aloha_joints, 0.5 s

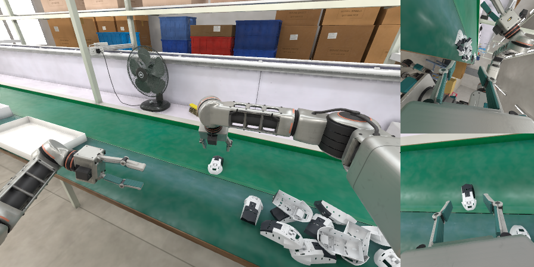R joints 95 35 -89 83 87 -102 115, 761 -325 146, 46 -31 -83, -56 -83 0, 88. L joints 73 5 -36 34 -113 125 -42, 640 0 185, -41 -88 -24, -8 -23 97, 66. Torso joints 222. Camera 168 -32 582, 82 -30 -49, -35 -94 0
[1.269, 0.085, -0.630, 0.599, -1.979, 2.188, -0.735, 0.46, 1.653, 0.612, -1.552, 1.447, 1.511, -1.789, 2.013, 0.61, 0.222]

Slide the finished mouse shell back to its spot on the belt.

done
